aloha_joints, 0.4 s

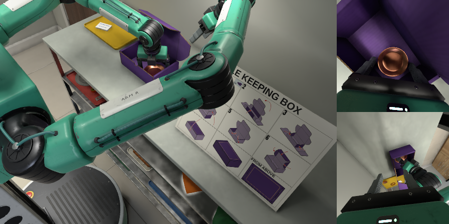R joints 110 26 -112 61 -36 83 -60, 713 -133 216, -18 51 -84, -98 -2 20, 60. L joints 96 13 -104 90 85 -84 120, 612 9 31, 15 15 -98, 68 -73 -1, 98. Torso joints 538. Base. Camera 87 -659 802, 42 46 -78, 74 -67 0
[1.676, 0.233, -1.813, 1.564, 1.487, -1.460, 2.092, 0.89, 1.924, 0.458, -1.953, 1.059, -0.630, 1.441, -1.045, 0.54, 0.538, 0.000, 0.000, 0.000]

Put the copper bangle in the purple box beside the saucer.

[1.801, 0.361, -1.796, 1.739, 1.499, -1.526, 2.027, 0.89, 1.924, 0.456, -1.953, 1.057, -0.630, 1.440, -1.045, 0.54, 0.539, 0.000, 0.000, 0.000]
